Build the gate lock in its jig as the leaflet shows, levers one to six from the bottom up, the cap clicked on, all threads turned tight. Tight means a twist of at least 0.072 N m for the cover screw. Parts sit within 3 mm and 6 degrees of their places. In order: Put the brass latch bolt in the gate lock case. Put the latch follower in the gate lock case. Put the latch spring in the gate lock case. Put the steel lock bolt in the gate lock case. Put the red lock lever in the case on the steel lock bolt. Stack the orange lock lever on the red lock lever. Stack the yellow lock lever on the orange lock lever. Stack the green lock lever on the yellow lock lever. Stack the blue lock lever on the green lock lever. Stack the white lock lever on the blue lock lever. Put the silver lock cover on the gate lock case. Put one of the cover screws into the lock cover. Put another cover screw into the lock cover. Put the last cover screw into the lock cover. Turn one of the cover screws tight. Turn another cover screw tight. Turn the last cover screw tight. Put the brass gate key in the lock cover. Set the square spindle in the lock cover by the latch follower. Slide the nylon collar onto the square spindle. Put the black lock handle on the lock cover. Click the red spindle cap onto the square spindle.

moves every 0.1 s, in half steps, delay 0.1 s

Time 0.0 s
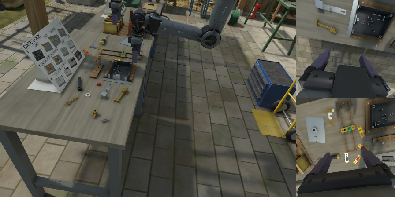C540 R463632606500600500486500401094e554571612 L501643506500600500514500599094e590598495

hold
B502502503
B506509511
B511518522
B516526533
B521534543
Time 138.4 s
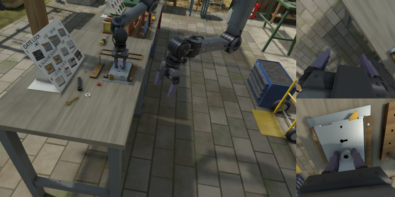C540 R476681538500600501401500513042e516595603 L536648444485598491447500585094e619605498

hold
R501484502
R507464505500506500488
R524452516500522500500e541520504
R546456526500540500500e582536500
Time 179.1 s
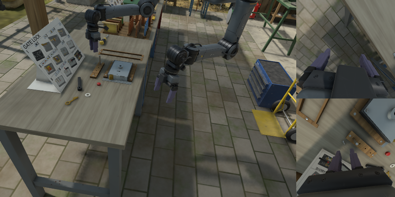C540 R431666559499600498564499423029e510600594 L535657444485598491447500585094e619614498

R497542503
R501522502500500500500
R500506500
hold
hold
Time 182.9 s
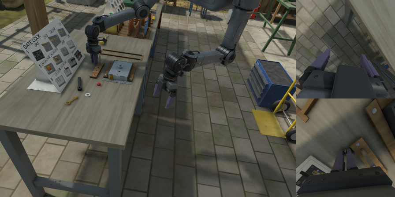C540 R431689560500600500579500438012e503605597 L536666444485598491447500585094e619623498

hold
hold
R500500500500500500488
hold
hold
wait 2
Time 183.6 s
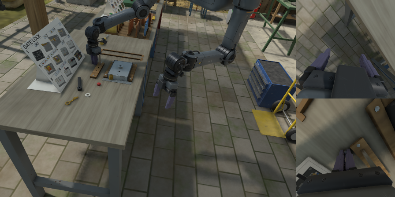C540 R430690560500600500579500438009e503604597 L536666444485598491447500585094e619623498

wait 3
R500494500500510500500
R498488501500520500500
R496490501500536500500
R496496501500552500500
R496500501500562500500
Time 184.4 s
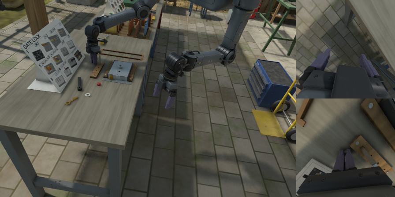C540 R430688560500600500568500427008e504605596 L536666444485598491447500585094e619623498

R496502501500566500500
R493502501500566500500
R493500501500566500500
R494498502501568502500
R494500502501568502500
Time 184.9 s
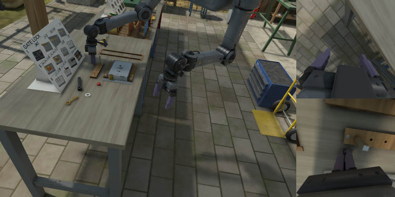C540 R428688560500600500512500401008e507607593 L536666444485598491447500585094e619623498

R494500502500566500500
R493500501500566500500
R493500501500568500500
R494500502500566500500
R494500502500558500500
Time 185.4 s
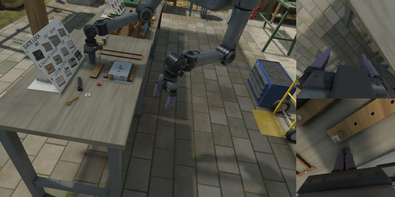C540 R427688561500600500449500414008e509607589 L536666444485598491447500585094e619623498

R496500501501548502500
R497506500501532502500
R500512500500518500500
R500508500
R498502501500502500510
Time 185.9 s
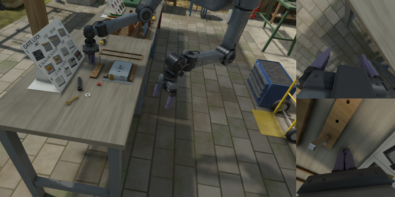C540 R426690561500600500420500440008e508606586 L536666444485598491447500585094e619623498

R500500500500500500508
R500500500
hold
hold
hold
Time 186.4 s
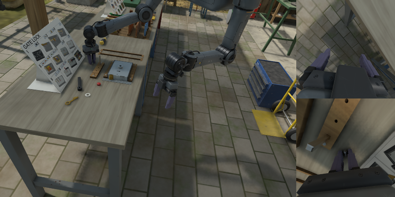C540 R426690561500600500419500441017e508606586 L536666444485598491447500585094e619623498

hold
hold
R508494488
R516492478
R516500478
R511508488
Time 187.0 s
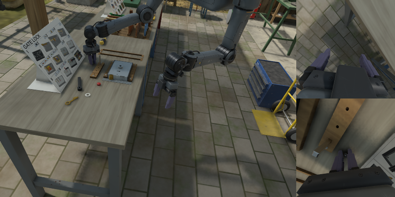C540 R428689558500600500419500441016e510607585 L536666444485598491447500585094e619623498

R505508496
hold
hold
R500500500500500500484
hold
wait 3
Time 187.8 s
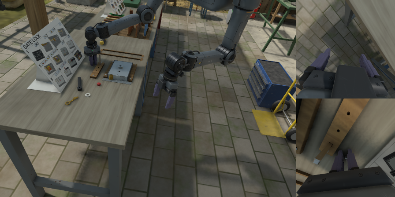C540 R429690557500600500419500441016e510607584 L536666444485598491447500585094e619623498

hold
hold
hold
R500488500
R500472500
R500456500
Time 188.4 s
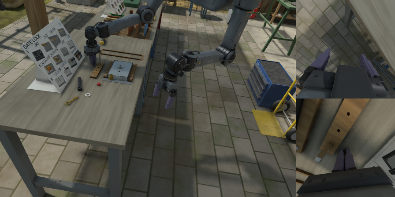C540 R429688557500600500419500441008e511608585 L536666444485598491447500585094e619623498

R500444500
R499440498
R500442500
R500454500
R500470500
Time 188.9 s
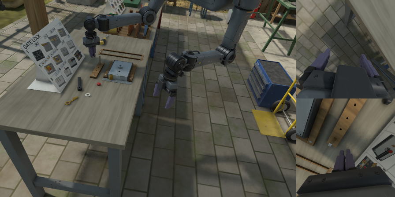C540 R429673557499600500419500441008e514610586 L536666444485598491447500585094e619623498

R500484500
hold
hold
hold
R500496500 L500494500
R500482500e501482502 L500482500e500482500
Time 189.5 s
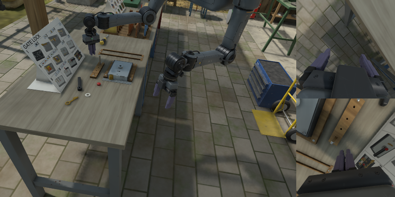C540 R429670557500600500419500441008e514610587 L536666444485598491447500585094e619623498

R500468500e501464502 L499468498e500464500
R499462498e500458500 L499462498e500456500
R500468500e500464500 L500466500e500464500
R501480502e500478500 L501480502e500478500
hold
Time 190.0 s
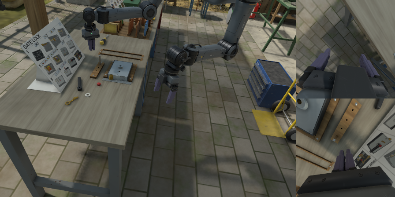C540 R429662557500600500420500441008e514602587 L535657444485598491447500585094e619614498

hold
hold
hold
hold
B501502499
B505508496
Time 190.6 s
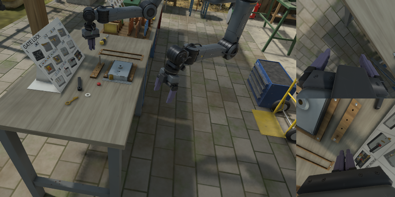C540 R429661557500600500419500441008e514601587 L536657444485598491447500585094e619614498

B511517492
B518526487
B523534483
B527540479
R500500497 B531546476
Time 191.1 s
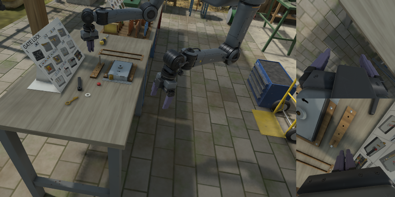C540 R428661549500600500417500444008e515601577 L530657431485598492451500587094e616614484

B534550474
B536553473
B537555472
B537555472
B536553473
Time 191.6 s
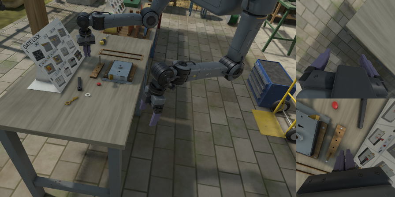C540 R426661532500600500412500453008e515601552 L515657404484598493460500592094e607614449

B534550474
B532546476
B528540479
B523534483
B517526487
